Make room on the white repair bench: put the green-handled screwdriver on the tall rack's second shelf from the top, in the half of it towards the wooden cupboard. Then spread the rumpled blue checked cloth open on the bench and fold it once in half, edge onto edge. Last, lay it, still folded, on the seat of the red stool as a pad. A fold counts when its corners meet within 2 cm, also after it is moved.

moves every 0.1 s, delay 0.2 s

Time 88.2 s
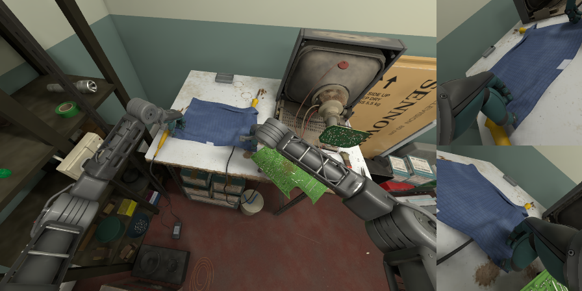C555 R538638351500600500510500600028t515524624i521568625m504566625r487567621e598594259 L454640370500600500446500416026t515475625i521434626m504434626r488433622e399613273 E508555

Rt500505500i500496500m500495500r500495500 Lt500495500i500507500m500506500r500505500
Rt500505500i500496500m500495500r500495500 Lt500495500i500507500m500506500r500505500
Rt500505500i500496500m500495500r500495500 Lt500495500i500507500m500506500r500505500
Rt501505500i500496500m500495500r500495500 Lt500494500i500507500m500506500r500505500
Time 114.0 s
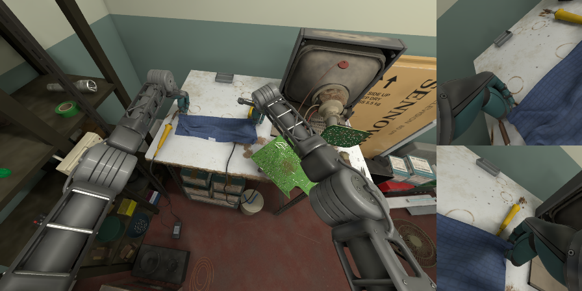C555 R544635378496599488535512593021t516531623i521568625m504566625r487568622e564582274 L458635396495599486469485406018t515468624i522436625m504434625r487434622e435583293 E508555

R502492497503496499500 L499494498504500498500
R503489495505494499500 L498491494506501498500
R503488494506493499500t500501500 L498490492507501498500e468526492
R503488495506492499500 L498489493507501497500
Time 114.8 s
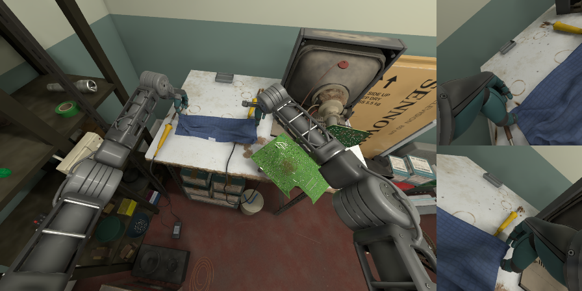C555 R545627376501600499521501598036t515521624i521573625m504573625r487573622e580584270 L457629394499600499467499406035t515479625i521428626m504428625r487427621e418597288 E508555

L500499501
hold
hold
hold
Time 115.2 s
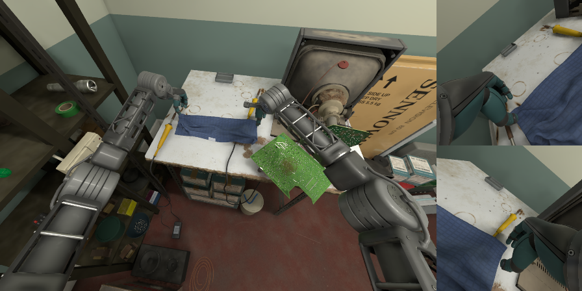C555 R545627376500600500520500598036t515521624i521573625m504573625r487573622e581585270 L457628393500600500466500406035t515479625i521428626m504428625r487427621e418597288 E508555

L501501500
hold
L501500500
hold
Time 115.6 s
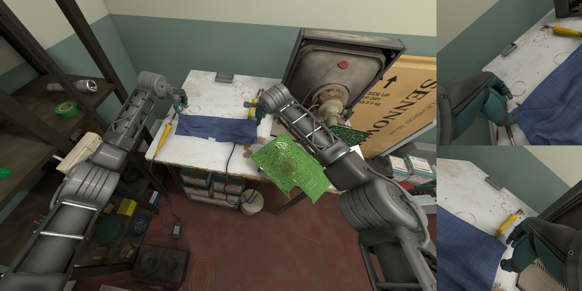C555 R545627376500600500520500598036t515521624i521573625m504573625r487573622e581585270 L457628393500600500466500406035t515479625i521428626m504428625r487427621e418597288 E508555

hold
R495501488501499499500t500503500i500498500m500499500r500499500 L499502490500501500500t500499500m500501500r500501500
R490503476502498499500t501510498i500494499m500497499e523506490 L499504481500503500500
R488506468503497500500t500504500i500497500m500498500e527507489 L497507474500503500500
R488506468502497500500t500498500i500501500 L498507475500503500500
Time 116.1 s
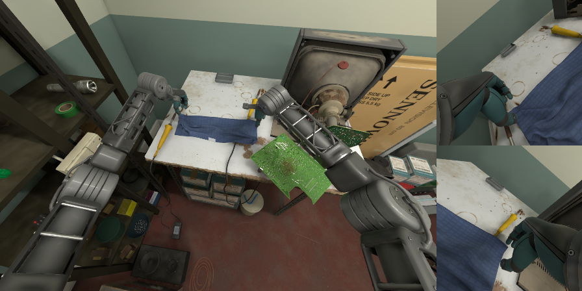C555 R543627371501600502518498598032t515524624i521570625m504572625r487572622e585586267 L457629390500600500465500406034t515478625i521428626m504428625r487428621e415600286 E508555

R489506473502498500500t499495501m500501500 L498507479500503500500
R490508479502498500500m500501500 L498508484500503500500
R494512488 L499512490
R498515495 L500515496
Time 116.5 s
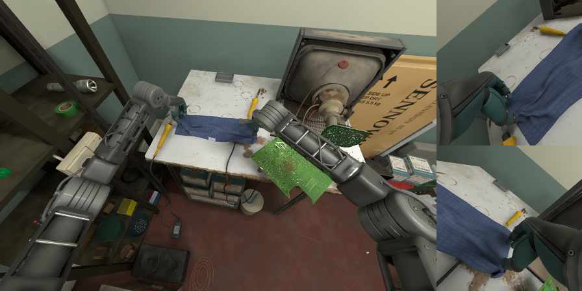C555 R538630360501600506514494599033t515523624i521571625m504571625r487572622e593589263 L456633380499600501461500408034t515478625i521428626m504429625r487428621e407607281 E508555

R500516500 L501516500
R500515501 L500515501
R500510501 L500510500
hold
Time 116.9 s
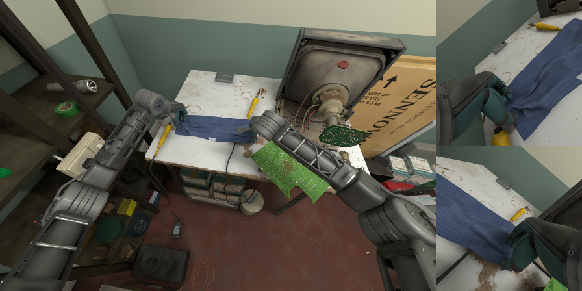C555 R538636359501600505514494599033t515523624i521571625m504571625r487572622e593592262 L456638380500600500460500408034t515478625i521428626m504429625r487428621e407609279 E508555

R500500500
Rt500504500i500495500m500496500r500494500 Lt500494500i500507500m500505500r500504500
hold
Rt500504500i500495500m500495500r500494500 Lt500494500i500507500m500505500r500505500
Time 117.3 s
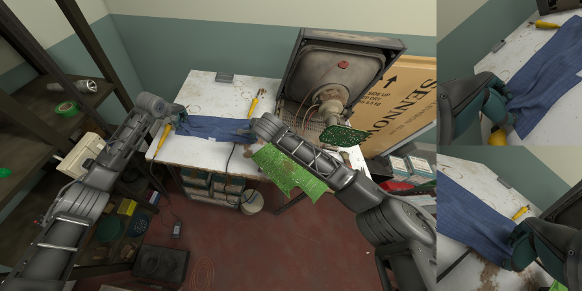C555 R538637359501600505514495599032t515523624i521570625m504571625r487571622e593593262 L456639380500600500460500408032t515477625i521429626m504430625r487429621e407610279 E508555

Rt500504500i500495500m500495500r500494500 Lt500495500i500507500m500505500r500504500
Ri500495500r500494500 Lt500495500i500507500m500505500r500504500
Rt500503500i500495500m500495500r500494500 L500500501t500495500i500507500m500506500r500504500
Rt500504500i500495500m500495500r500494500 Lt500495500i500507500m500506500r500504500
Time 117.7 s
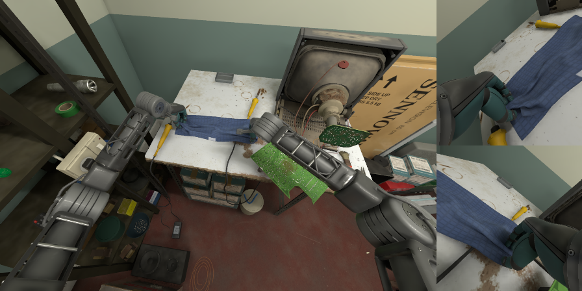C555 R538637359501600505514495599020t515529624i521564625m504565625r487563622e593593262 L456639380500600500460500408016t515469625i521439626m504437626r487434621e407610279 E508555

Ri500495500m500495500r500494500 L500500500t500495500i500507500m500506500r500504500
Rt500504500i500495500m500495500r500494500 Lt500494500i500508499m500506500r500505500
Rt500504500i500494500m500495500r500494500 Lt500494500i500508498m500506500r500505500
Rt500504500i500494500m500495500r500494499 Lt500494499i500506498m500506499r500505500
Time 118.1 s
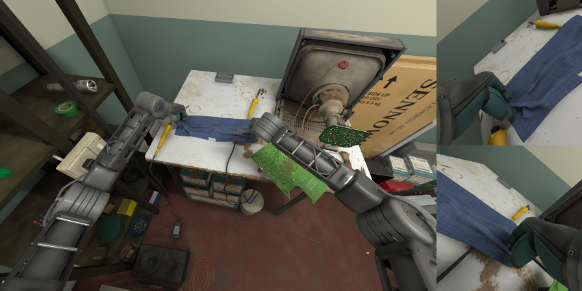C555 R538637359501600505514495599011t515532624i521558626m504559625r487555622e593593262 L456639380500600500460500408003t515463625i521447626m504444626r487440621e407610279 E508555

Rt500505500i500494500m500495500r500494499 Lt500492499m500506499r500505500
Rt500505500i500493499m500495500r500495500 Lt500496499i499502499m500506499r500505500
Rt500505500i500493498m500495500 Lt500495498i499503499m500501499r500508500
Rt500506500m500494500 Lt502478492i498513495m501505497r500507500
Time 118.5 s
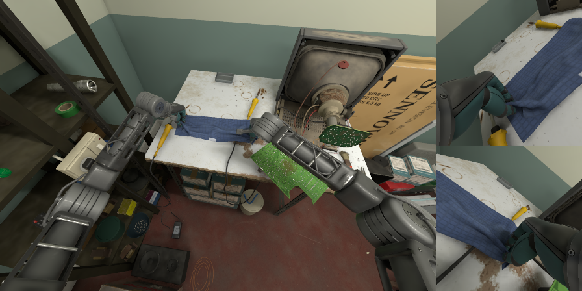C555 R538637359501600505514495599002t515536625i521553626m504553626r487548622e593593262 L456639380500600500460500408000t515462626i522448626m504449626r487446621e407610279 E508555

Rt500508499m500494499 Lt505463481i497523489m501509494
Rt501520493i498488496m501494497 Lt507453471i497529484m501513492
Rt504537482i497478489m501489493
Rt507548470i496470483m502485490 Lm501511494
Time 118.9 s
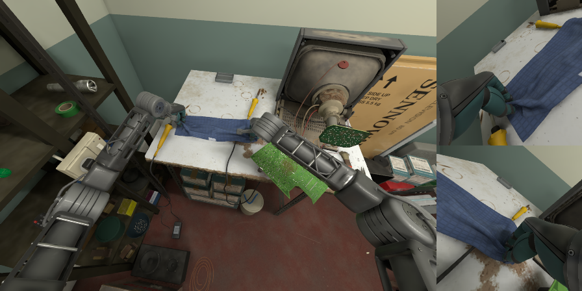C555 R538637359501600505514495599000t515536626i522551626m504550627r487547622e593592262 L456639380500600500460500408000t515460625i522448626m504451624r487453622e407610279 E508555

Rt507547471
Rt507547471
hold
Lt507455472
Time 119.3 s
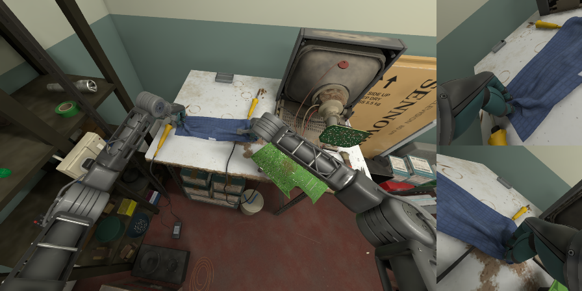C555 R538637359501600505514494599000t516537625i521552626m503550626r487547622e593593262 L456639380500600500460500408000t515460625i522447626m505451624r487453621e407610279 E508555

hold
Rm502486492
hold
hold
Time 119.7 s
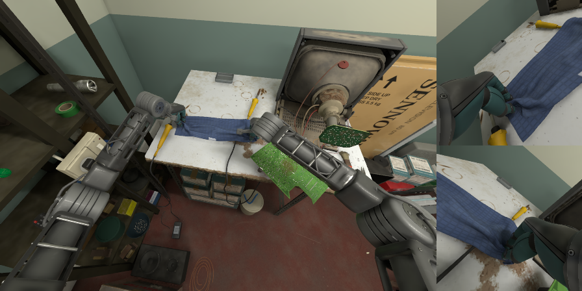C555 R538637359501600505514494599000t518537625i521552626m504548624r487547622e593592262 L456639380500600500460500408000t515460625i522447626m505451624r487453621e407610279 E508555

hold
Rm501489494
Rt502547471
hold
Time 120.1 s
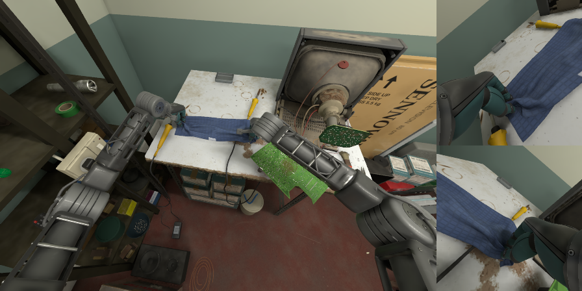C555 R538637359501600505514495599000t521538625i521553626m504545623r487547622e593593262 L456639380500600500460500408000t515460625i522447626m505451624r487453621e407610279 E508555

hold
R500486500499500500500 L501486499500501500500
R500473501498499500500 L501472498
R500464503498499500500e499481506 L501463499500502500500
R501465503498499500500e500480505 L502464499500502500500
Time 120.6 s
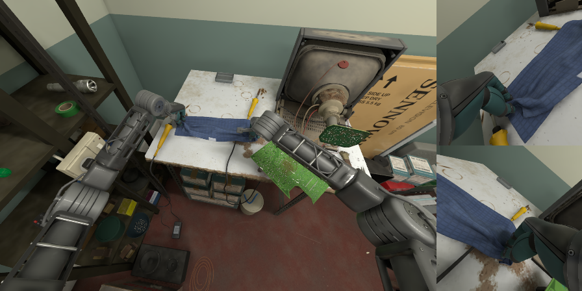C555 R538632359501600504514496599000t521539625i521553626m505545624r487547622e593590263 L456634379500600500460500408000t515460625i522447626m505452624r487453621e407608280 E508555

R501464500 L502465496
R500465498 L501465494501501500500
R500462495 L500461491502501499500
R500457493501500500500 L500456489503501499500
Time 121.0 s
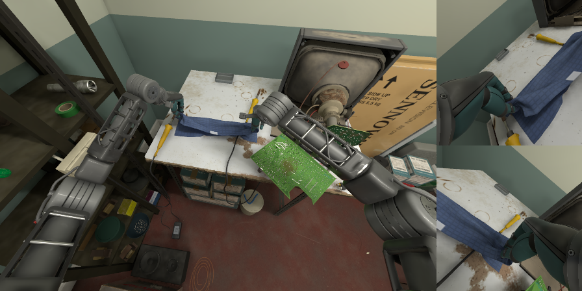C555 R538616359501600502513498599000t521539625i521553626m505545624r487547622e593583265 L457617378500600501457501410000t515460625i522447626m505452624r487453621e406603282 E508555

R501455491503500499500 L500455487503500499500
R501455489504499499500 L501456485503500499500
R501456487504500499500e508481497 L500456483504500499500
R500456485504500499500e507481497 L499456481505500500500
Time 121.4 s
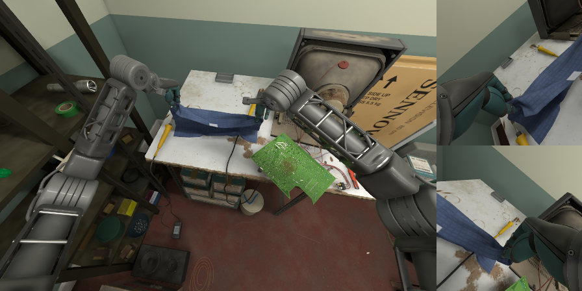C555 R538600356502600506513494599000t521539625i521553626m505545624r487547622e595577264 L457601373501600505457505410000t515460625i522447626m505452624r487453621e404599283 E508555

R499459483504500499500e507482497 L499459480504500500500
R499462481504500499500e507484496 L499461479504500499500
R499464479504500499500 L498464478504500499500e491490500
R499463477504500499500 L498464476504501499500
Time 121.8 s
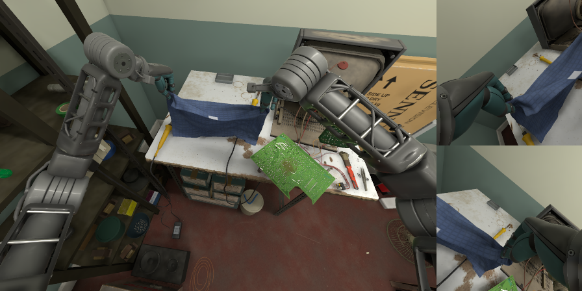C555 R538582349503599512513488598000t521539625i521553626m505545624r487547622e599569263 L456584365502599512458512410000t515460625i522447626m505452624r487453621e401595283 E508555

R498464476504500499500 L498465475504501499500
R498468478504500499500 L498468477503500499500
R499479486 L499480485502500500500
R500493495
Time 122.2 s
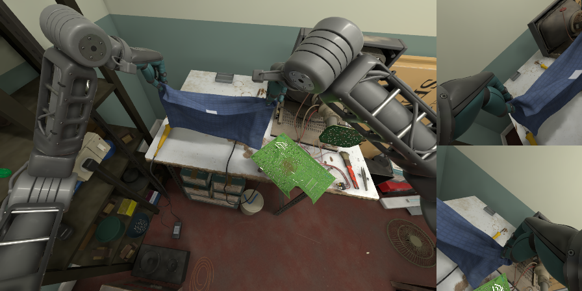C555 R538568340505598518513481597000t521539625i521553626m505545624r487547622e601564261 L456570356504598518457518411000t515460625i522447626m505452624r487453621e397591283 E508555

L500500500500500500500
hold
hold
hold
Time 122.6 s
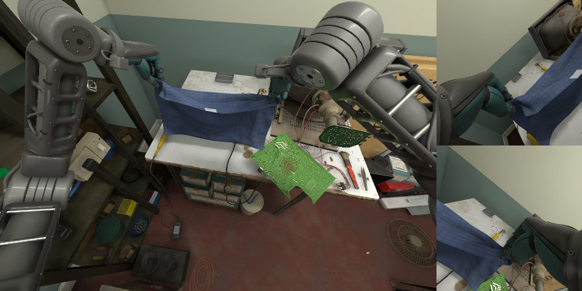C555 R538566339505598519512481597000t521539625i521553626m505545624r487547622e601563260 L455568355504598519457518411000t515460625i522447626m505452624r487453621e397590283 E508555

hold
hold
hold
hold
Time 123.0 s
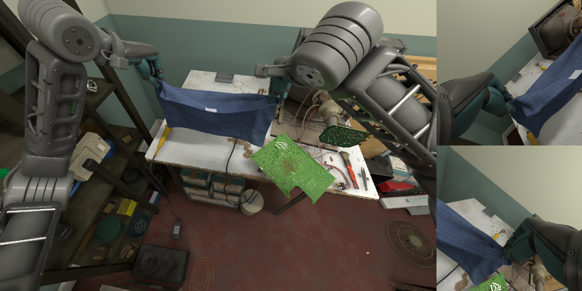C555 R538566339505598519512481597000t521539625i521553626m505545624r487547622e601563260 L455568355504598519457518411000t515460625i522447626m505452624r487453621e397590283 E508555

hold
hold
hold
hold
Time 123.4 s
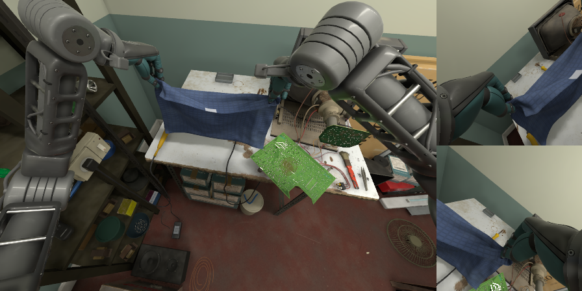C555 R538566339505598519512481597000t521539625i521553626m505545624r487547622e601563260 L455568355504598519457518411000t515460625i522447626m505452624r487453621e397590283 E508555

hold
hold
hold
hold
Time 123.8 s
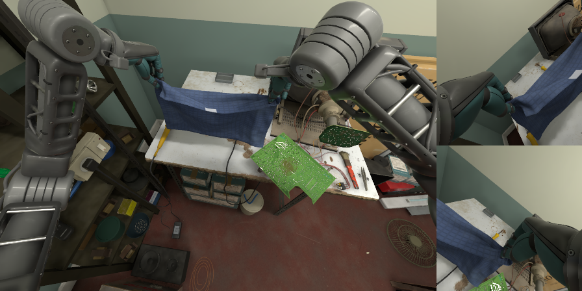C555 R538566339505598519512481597000t521539625i521553626m505545624r487547622e601563260 L455568355504598519457518411000t515460625i522447626m505452624r487453621e397590283 E508555

hold
hold
hold
hold
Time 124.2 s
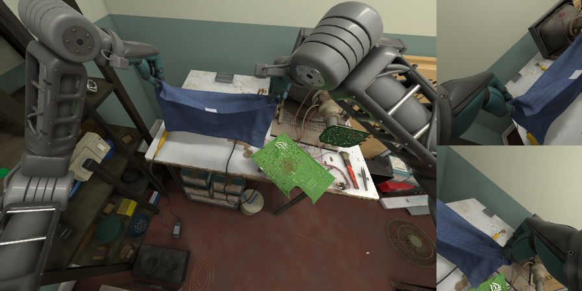C555 R538566339505598519512481597000t521539625i521553626m505545624r487547622e601563260 L455568355504598519457518411000t515460625i522447626m505452624r487453621e397590283 E508555

hold
hold
hold
hold
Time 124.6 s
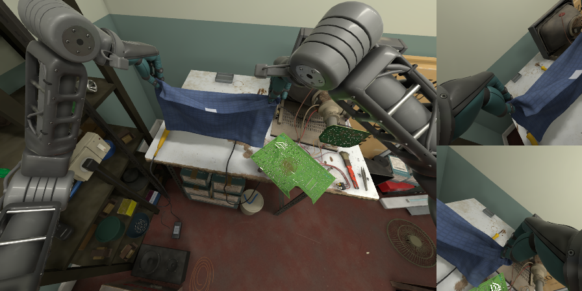C555 R538566339505598519512481597000t521539625i521553626m505545624r487547622e601563260 L455568355504598519457518411000t515460625i522447626m505452624r487453621e397590283 E508555

hold
hold
hold
hold
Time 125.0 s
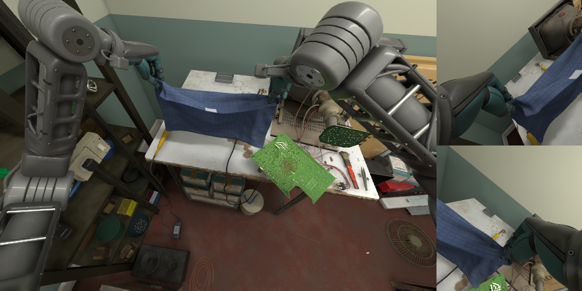C555 R538566339505598519512481597000t521539625i521553626m505545624r487547622e601563260 L455568355504598519457518411000t515460625i522447626m505452624r487453621e397590283 E508555

R499513504501500500500 L499513505501500500500
R499526510502500500500 L499526511502500499500
R500533515503500500500 L500533516503500499500
R502531519505500499500 L502531519505500499500
R504531523507500499500 L504530523506500499500
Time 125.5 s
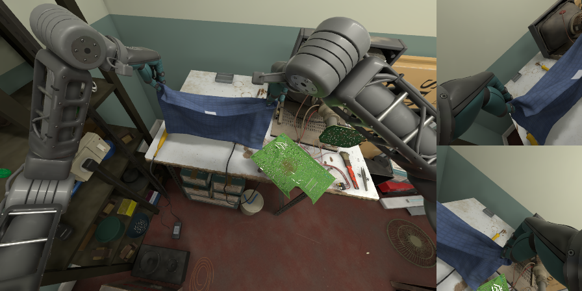C555 R537573341505598520512479597000t521539625i521553626m505545624r487547622e602568260 L455575357504598520458520412000t515460625i522447626m505452624r487453621e396595281 E508555

R505531525507500499500e501514499 L505529525507500499500
R505530526508500499500e502513498 L505529526508500499500
R505530527508500498500 L505530527508500498500
R506531528508500498500 L505531528508500498500
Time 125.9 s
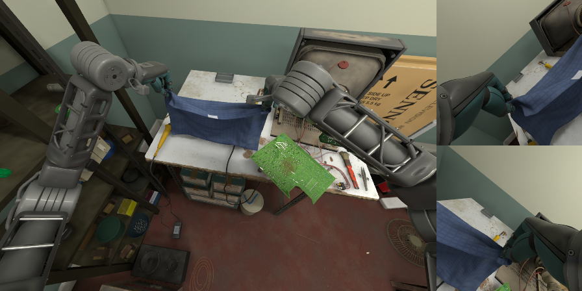C555 R539586351506596529512471595000t521539625i521553626m505545624r487547622e602574260 L457587367506596529458528414000t515459625i522447626m505452624r487453621e396602278 E508555

R505530529509500499500 L506530529509500498500
R506531530509500499500 L506531530509500498500
R506531530509500498500 L506532530509500498500
R505531530509500498500 L506531530509500499500
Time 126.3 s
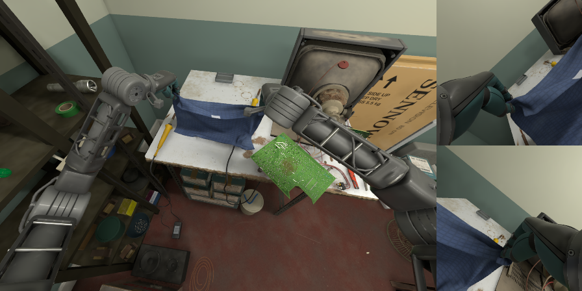C555 R542599365509591541511458590000t521539625i521553626m505545624r487547622e601581260 L460601381509591541459540418000t515459625i522447626m505452624r487453621e399608276 E508555

R505531529509500499500e490515503 L506530530509500499500
R505529527508500499500 L505527528508500499500
R505525525507500499500 L504526525507500498500
R504525524506500499500 L505525524506500499500
